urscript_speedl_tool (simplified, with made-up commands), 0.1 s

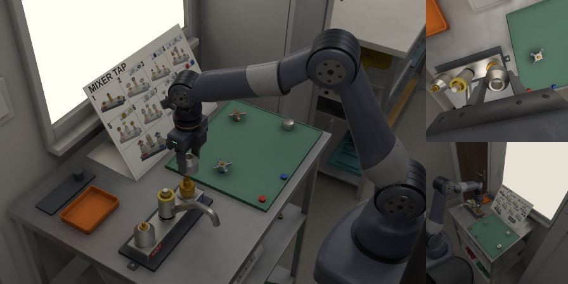R -53 919 988, 0 100 0, 53 -1 85, 49. Base. Camera 1917, 1 65 76, 100 -1 0

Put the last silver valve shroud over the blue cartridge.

speedl(in_tool([-0.005, -0.030, 0.015, 0.00, 0.00, 0.00]), a=5)
rq_move(170)
set_base([0.000, 0.000, 0.00])
